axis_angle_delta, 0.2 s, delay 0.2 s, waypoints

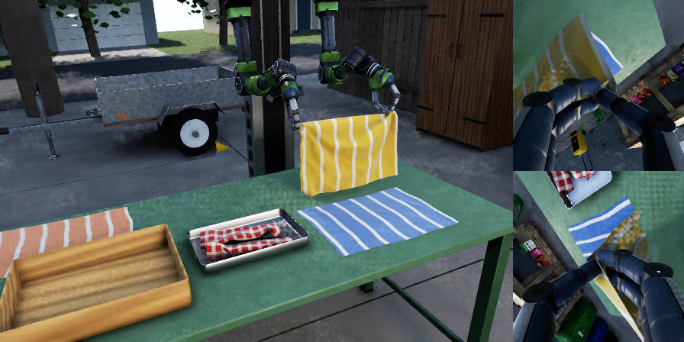R 656 -244 301, 50 -4 -87, -79 38 -47, 0, tips 0 -5 142, 12 6 144, -12 8 145. L 659 141 303, 50 0 -87, 66 65 38, 0, tips 0 6 142, 12 -7 145, -12 -7 145. Base. Camera 1778 -847 673, -86 34 -39, 39 92 -5

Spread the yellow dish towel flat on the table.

right position: -4.7 0.0 -4.6; rotation: -0.21 -0.71 -0.68 1.5; gripper: 0.1; thumb: 0.0 0.6 -0.3; index: 0.0 -0.5 -0.1; middle: 0.0 -0.6 -0.3
left position: -4.7 0.1 -4.7; rotation: -0.27 0.85 0.45 2.2; thumb: 0.0 -0.6 -0.3; index: 0.0 0.6 -0.3; middle: 0.0 0.6 -0.2
base: 0.0 0.0 0.0
